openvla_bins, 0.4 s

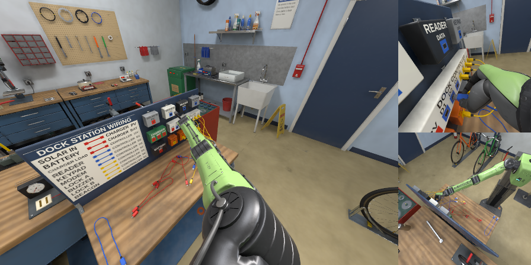R -111 -47 968, -51 32 80, 70 -39 60, 2, tips 13 36 123, 16 60 125, 7 45 63, -10 43 56. Base. Head -60 36. Camera 742, 0 -81 -58

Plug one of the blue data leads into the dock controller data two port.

127 128 129 128 127 127 0 128 128 128 128 128 128 128 128 128 128 128 128 128 128 128 128 128
